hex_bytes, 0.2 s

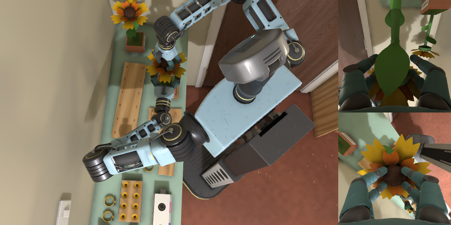R -5 1006 529, 1 100 0, 74 0 -67, 27, tips 19 -22 130, 19 21 130, -19 23 131, -19 -25 131. L -7 1069 519, 9 0 100, -100 0 9, 62, tips 19 39 131, 19 -39 131, -19 -39 131, -19 40 131. Base. Camera 1284, 0 95 30, 100 0 0

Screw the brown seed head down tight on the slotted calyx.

800800800800800800EC77FD7C481A8008468247FA8528277FA7C08238008008008008008007178008008008008008008008008008007F47F4800800800
